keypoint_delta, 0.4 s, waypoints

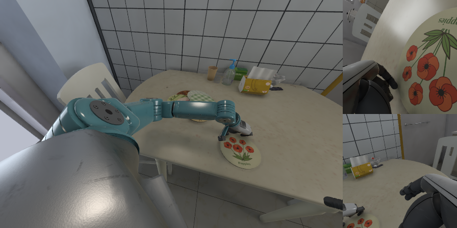R 343 262 69, -28 68 68, 92 0 38, 96, tips 15 -12 123, 21 106 124, 4 106 125. L 306 481 358, 6 94 34, -99 2 14, 34, tips 15 -13 109, 15 -80 110, 6 -44 74. Camera 1233, 0 69 72, 100 0 0

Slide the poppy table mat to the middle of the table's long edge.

R500500500 L496462506471501505526501497t500521515i501480516m500500500
